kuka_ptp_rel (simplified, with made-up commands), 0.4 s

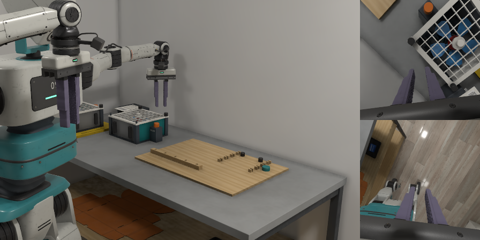R joints 137 44 -98 113 -50 100 -110, 330 -174 1189, 0 0 -100, 0 -100 0, 26. L joints 83 107 -82 36 -90 92 -124, 60 834 980, 0 0 -100, -80 -60 0, 27. Torso joints 390. Base. Camera 1060 -1096 1521, -41 87 -27, 90 43 2

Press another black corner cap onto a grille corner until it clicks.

R: PTP_REL {A1 0.03, A2 0.10, A3 0.01, A4 0.08, A5 0.01, A6 0.01, A7 0.00}
L: PTP_REL {A1 0.00, A2 0.15, A3 0.04, A4 0.26, A5 -0.01, A6 0.02, A7 0.10}
SET_base({forward 18.9, left -1.1, turn_left -2.22})
